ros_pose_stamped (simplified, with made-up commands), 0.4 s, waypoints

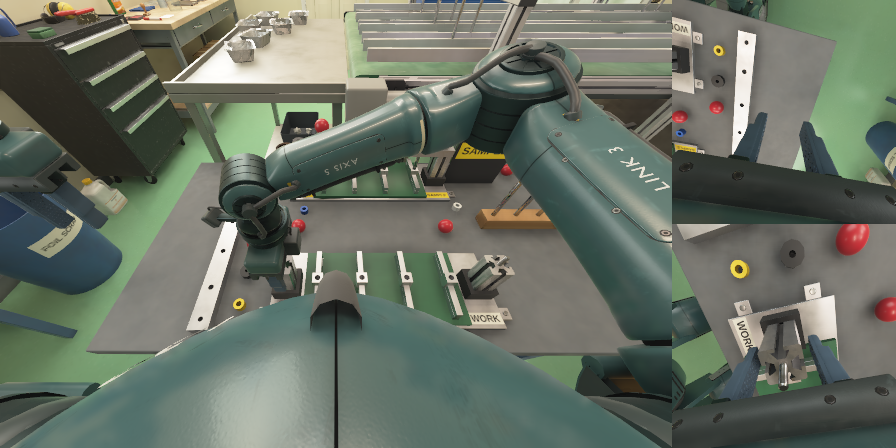R 303 102 89, 0 0 -100, 100 0 0, 58. L 310 370 231, 0 0 -100, 0 100 0, 41. Base. Head 0 52. Camera 105 0 477, 62 0 -78, 0 -100 0
right_pose: {position: {x: 0.3028, y: 0.1021, z: 0.0885}, orientation: {x: 0.707, y: 0.707, z: -0.001, w: 0.000}}
right_gripper: {position: 0.0575}
left_pose: {position: {x: 0.3099, y: 0.3698, z: 0.2314}, orientation: {x: 0.001, y: 1.000, z: 0.001, w: 0.001}}
left_gripper: {position: 0.0405}
base: {forward: 0.0000, left: 0.0000, turn_left: 0.000}
head: {pan: 0.000, tilt: 0.899}

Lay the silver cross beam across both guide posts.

right_pose: {position: {x: 0.3028, y: 0.1001, z: 0.1135}, orientation: {x: 0.707, y: 0.707, z: -0.002, w: 0.000}}
left_pose: {position: {x: 0.3229, y: 0.3588, z: 0.2124}, orientation: {x: 0.001, y: 1.000, z: 0.001, w: 0.001}}
left_gripper: {position: 0.0625}
base: {forward: -0.0001, left: -0.0001, turn_left: 0.000}
